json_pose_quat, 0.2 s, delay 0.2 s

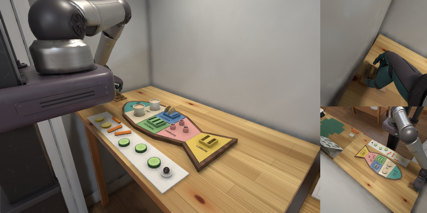R 427 540 46, -1 27 -96, 100 3 0, 36, tips 15 12 124, 15 82 125, 6 43 74, -10 40 66, -21 39 59. Base. Camera -48 -497 413, 58 70 -40, 76 -65 -2
{"arm": {"position": [0.427, 0.540, 0.046], "rotation": [0.100, -0.688, -0.712, -0.095], "gripper": 0.036, "thumb": [0.015, 0.012, 0.124], "index": [0.015, 0.082, 0.125], "middle": [0.006, 0.043, 0.074], "ring": [-0.010, 0.040, 0.066], "little": [-0.021, 0.039, 0.059]}, "base": [0.000, 0.000, 0.000]}

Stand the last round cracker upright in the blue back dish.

{"arm": {"position": [0.427, 0.540, 0.042], "rotation": [0.099, -0.688, -0.712, -0.095], "gripper": 0.019, "thumb": [0.015, 0.021, 0.124], "index": [0.015, 0.072, 0.126], "middle": [0.005, 0.043, 0.074], "little": [-0.022, 0.040, 0.059]}}
